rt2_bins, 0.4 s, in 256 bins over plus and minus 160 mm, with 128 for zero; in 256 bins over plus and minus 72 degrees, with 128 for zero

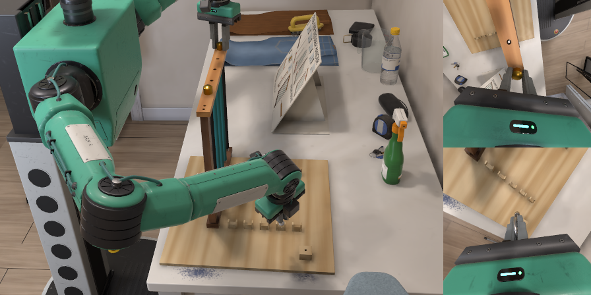R 558 -257 890, 2 39 -92, 69 66 30, 3. L 374 171 1132, 0 -1 -100, -92 40 0, 22. Base. Camera 580 -1228 1757, -13 81 -57, 99 12 -5

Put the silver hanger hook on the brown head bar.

0 87 127 143 149 84 180 255 128 128 128 128 128 128 255 128 128 128
